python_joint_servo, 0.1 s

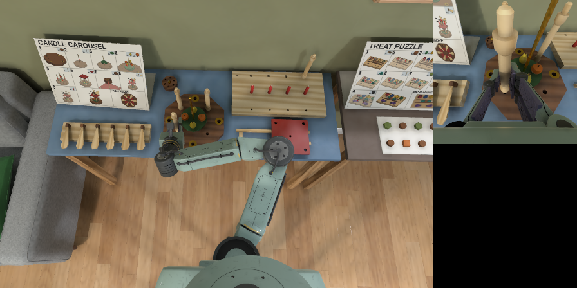R joints 28 105 -90 129 48 -93 -76, 721 226 130, 82 0 -57, 0 -100 0, 17. Torso joints 572. Base. Camera 251 56 1236, 33 1 -94, 2 -100 0
arm.servo_j([0.483, 1.827, -1.572, 2.254, 0.831, -1.625, -1.331])
arm.gripper.move(0.017)
torso.move(0.572)
base.move(0.000, 0.000, 0.000)

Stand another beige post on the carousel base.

arm.servo_j([0.479, 1.818, -1.591, 2.256, 0.813, -1.624, -1.322])
arm.gripper.move(0.010)
